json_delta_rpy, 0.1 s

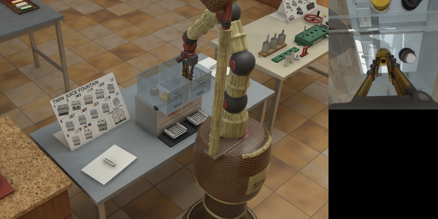R 455 -108 256, 1 0 -100, 100 1 1, 21. Base. Camera -985 1368 1616, 59 -53 -61, -66 -75 1

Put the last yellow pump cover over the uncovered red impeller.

{"arm": {"grip": 0.24}}
